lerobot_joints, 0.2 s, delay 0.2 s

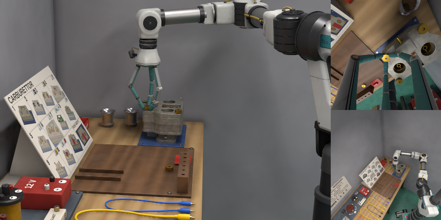R joints 84 113 -88 95 -88 86 -4, 253 -653 122, 0 0 -100, -97 24 0, 18, tips 0 -15 199, 14 8 199, -13 8 199. Torso joints 396. Base. Camera 1109 966 644, -48 -83 -28, -87 49 2
{"j1.pos": 84.1, "j2.pos": 113.0, "j3.pos": -87.7, "j4.pos": 95.2, "j5.pos": -88.2, "j6.pos": 85.6, "j7.pos": -4.0, "grip.pos": 11, "thumb_x.pos": 0.0, "thumb_y.pos": -15.2, "thumb_z.pos": 198.6, "index_x.pos": 14.1, "index_y.pos": 7.7, "index_z.pos": 199.4, "middle_x.pos": -13.5, "middle_y.pos": 7.9, "middle_z.pos": 199.4, "t1.pos": 396.4, "forward.pos": 0.0, "left.pos": 0.0, "turn_left.pos": 0.0}

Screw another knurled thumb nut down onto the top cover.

{"j1.pos": 84.3, "j2.pos": 113.1, "j3.pos": -88.1, "j4.pos": 95.0, "j5.pos": -88.1, "j6.pos": 85.4, "j7.pos": 57.9, "grip.pos": 2, "thumb_x.pos": 0.0, "thumb_y.pos": -9.3, "thumb_z.pos": 196.6, "index_x.pos": 1.3, "index_y.pos": 1.6, "index_z.pos": 195.4, "middle_x.pos": -2.5, "middle_y.pos": 1.9, "middle_z.pos": 195.4, "t1.pos": 398.7, "forward.pos": 0.0, "left.pos": -0.1, "turn_left.pos": 0.0}
